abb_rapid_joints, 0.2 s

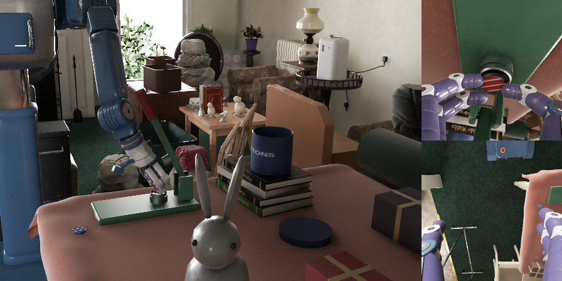R joints 161 0 83 0 -78 -90, 547 -225 502, 0 0 -100, 0 100 0, 126, tips 0 -75 146, 12 74 147, -12 74 147. L joints 102 1 69 -48 -38 48, 622 337 52, 6 46 -89, -99 -12 -12, 20, tips 0 21 130, 12 -19 131, -12 -13 129. Torso joints 762. Camera 1815 -27 572, -88 37 -29, 39 92 1
T_ROB_R: MoveAbsJ [161.3,0.0,82.6,0.0,-77.8,-90.0], vmax, fine, tool0;
T_ROB_R: g_MoveTo 126.1;
T_ROB_R: Set_thumb [0.0,-74.9,145.6];
T_ROB_R: Set_index [11.5,73.6,146.7];
T_ROB_R: Set_middle [-11.5,73.6,146.7];
T_ROB_L: MoveAbsJ [102.1,0.6,69.1,-47.6,-38.2,47.6], vmax, fine, tool0;
T_ROB_L: g_MoveTo 20.1;
T_ROB_L: Set_thumb [0.0,21.5,129.5];
T_ROB_L: Set_index [11.5,-18.7,130.8];
T_ROB_L: Set_middle [-11.5,-12.7,129.0];
Set_torso [761.7];

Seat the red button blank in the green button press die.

T_ROB_L: MoveAbsJ [101.8,0.6,69.0,-47.8,-38.0,47.9], vmax, fine, tool0;
T_ROB_L: g_MoveTo 5.6;
T_ROB_L: Set_thumb [0.0,18.1,127.9];
T_ROB_L: Set_index [11.5,-14.4,129.1];
